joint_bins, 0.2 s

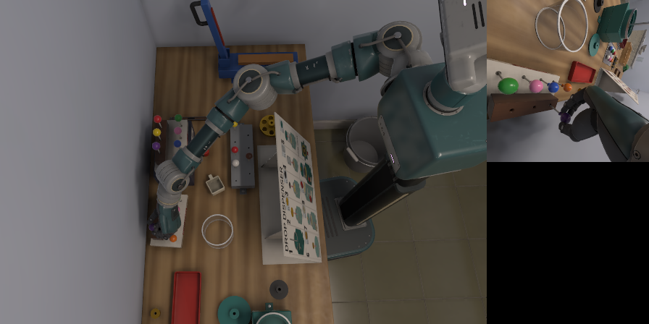R joints 69 10 -95 42 -76 33 60, 732 35 131, 76 4 -65, -40 81 -42, 16, tips 15 30 125, 24 60 126, 7 62 125, -10 43 56, -22 42 51. Torso joints 873. Camera 514 282 1268, -7 -33 -94, -98 19 1

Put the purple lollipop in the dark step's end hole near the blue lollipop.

128 127 128 127 128 128 127 5 126 120 130 129 131 129 128 130 129 128 128 128 128 128 128 128
